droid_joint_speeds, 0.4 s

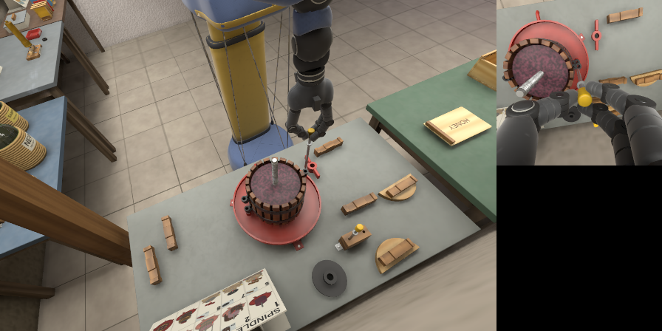R joints 108 37 -120 111 -64 4 90, 734 -177 1115, 7 4 -100, 29 96 6, 2, tips 0 -12 175, 15 18 178, -15 8 176. Torso joints 896. Base. Camera 1077 -494 1631, -54 18 -82, 47 88 -11

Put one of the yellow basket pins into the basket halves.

[-0.02, 0.01, 0.00, 0.01, 0.01, -0.02, 0.00, 1.00, 0.000, 0.000, 0.000, 0.000, 0.000, 0.000, 0.000, 0.000, 0.000, 0.000, 0.000, 0.000, 0.000]
